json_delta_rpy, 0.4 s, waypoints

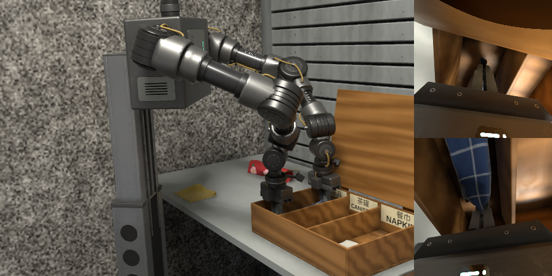R 382 -67 46, 0 0 -100, 69 -73 0, 4. L 534 71 46, 5 5 -100, 68 -73 0, 4. Base. Camera 519 -1537 639, -23 95 -21, 97 22 -6

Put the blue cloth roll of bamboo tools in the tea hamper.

{"right": {"position": {"x": 2.8, "y": -3.5, "z": -10.0}, "rotation": {"roll": 0.1, "pitch": -0.3, "yaw": 0.5}}, "left": {"position": {"x": 2.8, "y": -3.5, "z": -10.0}, "rotation": {"roll": 0.0, "pitch": 0.1, "yaw": 0.1}}, "base": {"forward": 0.0, "left": 0.0, "turn_left": -0.1}}
